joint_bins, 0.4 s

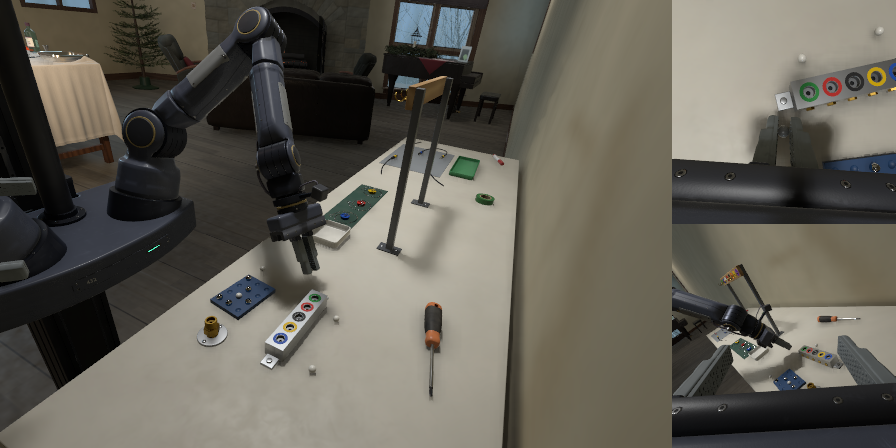R joints 44 2 1 131 71 81 56, 362 -217 279, 57 82 -7, 75 -56 -36, 110. L joints 18 38 27 112 96 -25 54, 527 153 63, 47 -15 -87, -31 -95 0, 11. Torso joints 534. Camera 797 -365 493, -34 80 -49, 89 44 9

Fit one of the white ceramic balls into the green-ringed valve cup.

128 127 128 128 128 128 128 255 113 154 130 103 120 117 136 21 128
